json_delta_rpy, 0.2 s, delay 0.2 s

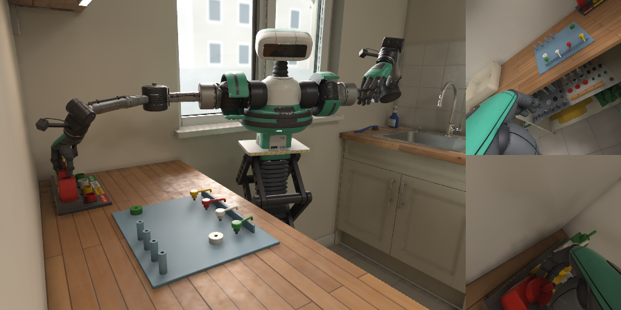R 245 -804 129, 0 -1 -100, -75 -66 0, 34, tips 15 23 124, 24 71 125, 6 72 125, -10 42 56, -22 42 51. L 298 236 337, 0 0 -100, -46 89 0, 96, tips 15 12 123, 21 -106 124, 4 -106 125, -13 -107 122, -28 -104 102. Base. Camera 1295 -510 438, -94 23 -26, 24 97 0

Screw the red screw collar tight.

{"right": {"position": {"x": 0.0, "y": 0.2, "z": -0.4}, "rotation": {"roll": -0.2, "pitch": 0.3, "yaw": 22.6}, "grip": 0.42, "thumb": {"thumb_x": 0.0, "thumb_y": -1.7, "thumb_z": 0.0}, "index": {"index_x": 0.0, "index_y": 1.6, "index_z": 0.0}, "middle": {"middle_x": 0.0, "middle_y": -0.3, "middle_z": -1.0}}}
